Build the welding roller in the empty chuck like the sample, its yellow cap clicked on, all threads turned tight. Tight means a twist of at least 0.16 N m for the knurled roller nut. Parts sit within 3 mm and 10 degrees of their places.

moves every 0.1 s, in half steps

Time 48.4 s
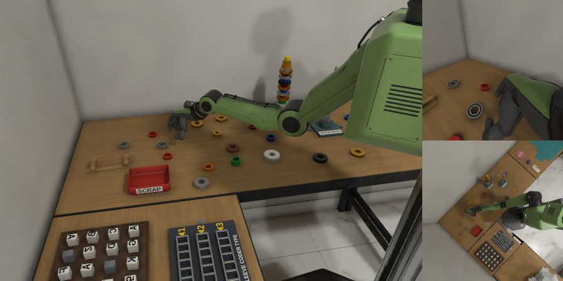C535 R461670506453585477455500589033t516514609i516580610m506544574r490540566e561628462

hold
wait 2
R479504486500496500500
R459510473500492500500
R455516471500490500500
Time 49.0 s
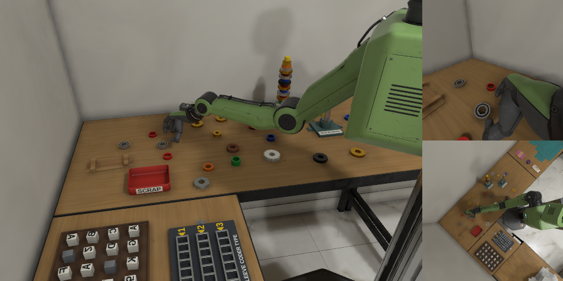C535 R457671503454585475452500588033t516514609i516580610m506544574r490540566e558625461

R464520479502492499500
R476522485
R486522491500496500500
R494522495
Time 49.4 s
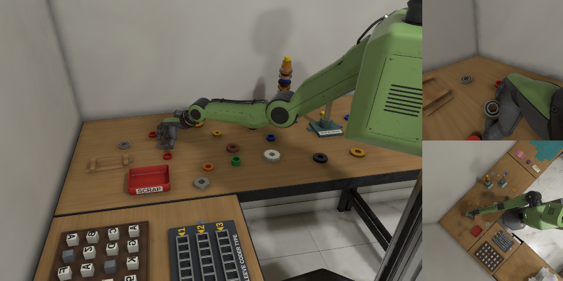C535 R451676500456586473448499585033t516514609i516580610m506544574r490540566e552620462

R496518498
R499518498
R500514500
R500508500
